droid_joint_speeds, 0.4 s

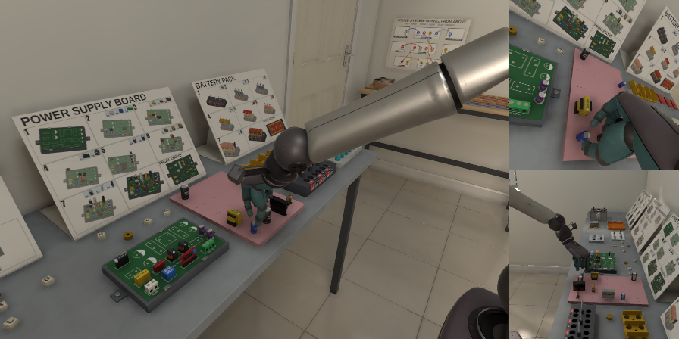R joints -2 17 14 106 -47 34 69, 558 71 838, 0 0 -100, 94 -35 0, 13, tips 15 27 125, 15 66 126, 7 44 74, -10 40 66, -21 39 59. Torso joints 483. Base. Camera 182 515 1251, 58 -68 -45, -76 -65 2

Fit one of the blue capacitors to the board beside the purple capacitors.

[-0.05, 0.05, -0.06, 0.05, -0.11, -0.08, 0.13, 0.86, 0.000, 0.000, 0.000, 0.000, 0.000, 0.000, 0.000, 0.000, 0.000, 0.000, 0.000, 0.000, 0.000, 0.000, 0.000, 0.000, 0.000, 0.000, 0.000]
